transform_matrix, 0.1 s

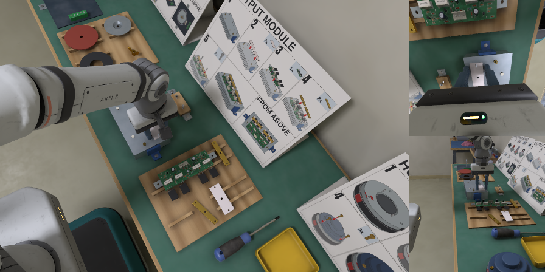R 499 154 904, 0 -5 -100, -100 1 0, 36. Camera 389 -139 1581, 29 29 -91, 85 -51 11
matrix: -0.013 -1.000 0.004 0.499 -0.998 0.012 -0.054 0.154 0.053 -0.005 -0.999 0.904; gripper: 0.036

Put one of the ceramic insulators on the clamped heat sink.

matrix: -0.012 -1.000 0.005 0.499 -0.998 0.012 -0.054 0.154 0.054 -0.006 -0.999 0.904; gripper: 0.040
